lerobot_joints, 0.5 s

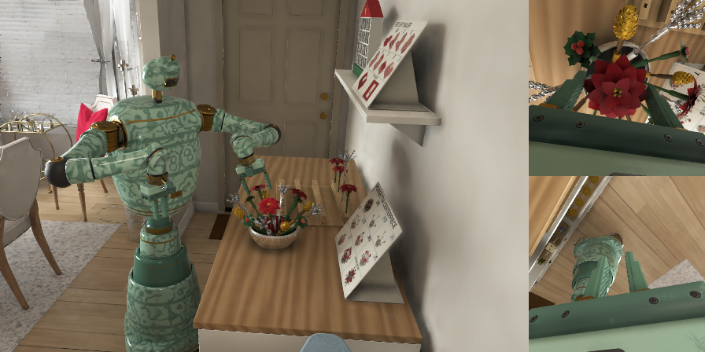R joints 85 57 -77 123 127 -118 -80, 393 -241 1046, 0 1 -100, 7 -100 -1, 25. L joints 78 44 -77 125 111 -135 -109, 431 209 1022, 27 22 -94, 76 55 35, 84. Torso joints 373. Base. Camera 1545 -982 1691, -63 69 -35, 73 68 2
{"right_j1.pos": 84.5, "right_j2.pos": 57.4, "right_j3.pos": -77.0, "right_j4.pos": 122.9, "right_j5.pos": 127.2, "right_j6.pos": -118.1, "right_j7.pos": -79.6, "right_grip.pos": 22, "left_j1.pos": 77.5, "left_j2.pos": 43.9, "left_j3.pos": -77.1, "left_j4.pos": 124.6, "left_j5.pos": 111.0, "left_j6.pos": -135.0, "left_j7.pos": -108.8, "left_grip.pos": 77, "t1.pos": 373.4, "forward.pos": 0.0, "left.pos": 0.0, "turn_left.pos": 0.0}

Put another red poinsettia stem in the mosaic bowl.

{"right_j1.pos": 84.5, "right_j2.pos": 57.4, "right_j3.pos": -77.0, "right_j4.pos": 122.9, "right_j5.pos": 127.2, "right_j6.pos": -118.1, "right_j7.pos": -79.6, "right_grip.pos": 22, "left_j1.pos": 77.4, "left_j2.pos": 43.9, "left_j3.pos": -77.1, "left_j4.pos": 124.5, "left_j5.pos": 110.8, "left_j6.pos": -135.0, "left_j7.pos": -108.9, "left_grip.pos": 90, "t1.pos": 373.4, "forward.pos": -0.1, "left.pos": -0.1, "turn_left.pos": 0.0}
